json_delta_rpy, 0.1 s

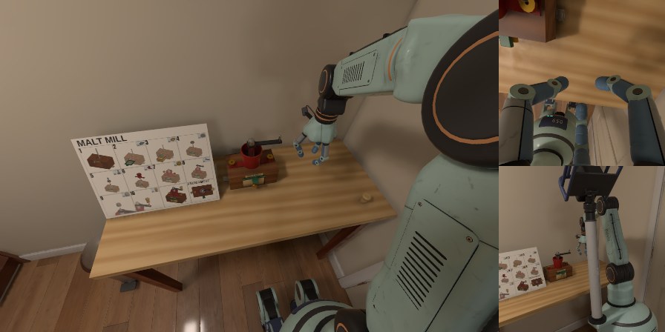R 430 -89 998, 0 1 -100, -35 -94 -1, 42, tips 0 -29 147, 25 15 147, -25 14 146. Base. Camera 51 195 1458, 62 -12 -77, -19 -98 0

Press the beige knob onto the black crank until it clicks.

{"arm": {"position": {"x": -12.2, "y": -22.9, "z": -8.8}, "rotation": {"roll": 0.0, "pitch": -0.1, "yaw": 0.6}}}
